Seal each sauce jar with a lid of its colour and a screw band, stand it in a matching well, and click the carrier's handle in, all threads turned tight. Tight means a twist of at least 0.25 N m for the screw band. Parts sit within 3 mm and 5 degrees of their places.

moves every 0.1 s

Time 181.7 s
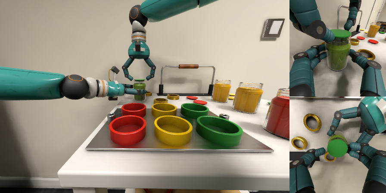C514 R496507359500600500400500494058t500461635i512537636m488536636e559440322 L492519357575516564565500424054t500535645i512465647m488465647e397495267

hold
hold
hold
hold
hold
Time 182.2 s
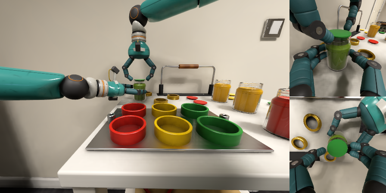C514 R496507359500600500400500494058t500462636i512537637m488537637e559440322 L492519357575516564565500424054t500535645i512465647m488465647e397495267

R500490500t500497505i500504506m500504506 Lt500480495i500517497m500516497
R501480502500503500500e498490497 Lt500465487i500529492m500528492
R502482508500511500500t500498504e497491497 Lt500456479i500537487m500537487
R504492516500519500500e494497499
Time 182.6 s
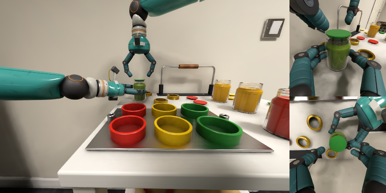C514 R496501361500600500400500501065t500459641i512541643m488541643e558438321 L492519357575516564565500424051t500534645i512465647m488466646e397496267

R507504525500531500500e492504501 Lt500456480i500538487m500537487
R509513532500540500500t500499500e488511504 Lt500457480
R510520535500543500500e486515504
R509525532500540500500
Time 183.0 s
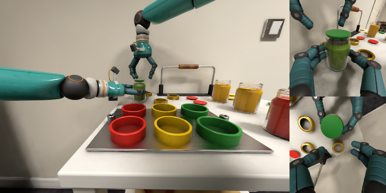C514 R500506373500600500415500553065t500459641i512541643m488541643e553442322 L492520357575516564565500424051t500534644i512465647m488466646e397496267

R507525525500531500500
R505521517501521500500
R502512508501511500500
hold
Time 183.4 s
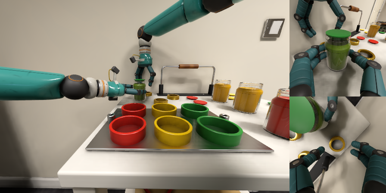C514 R502515381500600500438501578065t500458641i512541643m488540643e549448324 L492519357575516564565500424051t500534644i512465647m488465646e397495268

R501500502
Rm500502499
R501500501
hold
hold
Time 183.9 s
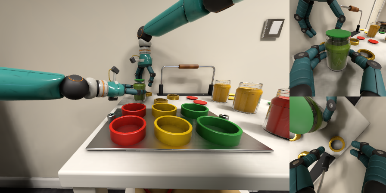C514 R502515381500600500438500578065t500458641i512541643m488539642e549448324 L492519357575516564565500424051t500534644i512465647m488465646e397496268

R504510503m500503500
R507519504
R508524505m500504500
R507522506
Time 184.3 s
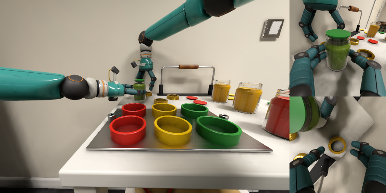C514 R504521381500600501437499578065t500458641i512541643m488540643e551451325 L492519357575516564565500424051t500534644i512465647m488465646e397496268

R506519506
R505516505
R504511505m500504499
Re492504500
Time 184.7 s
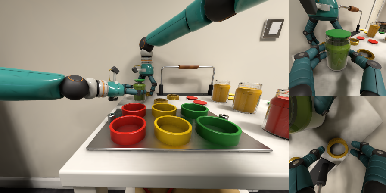C514 R504526381500600503436498577065t500458641i512541643m488540643e552453325 L492519357575516564565500424051t500534644i512465647m488465646e397496268

R503503505497502500500m500505499
hold
Rt500502497i500496494m500499494
R504505505t500504493i500495493m500497493
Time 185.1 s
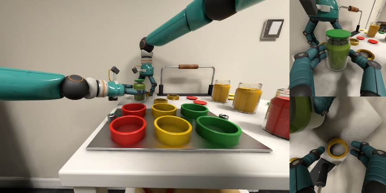C514 R504526381499600503437497577064t500459641i512540642m488538642e552453325 L492519357575516564565500424051t500534644i512465647m488465646e397496268

R503507505i500495493m500497493
R503509506t500503495i500496493m500498493
R503510506i500495494m500499494
R504509506t500501501i500495496m500505501
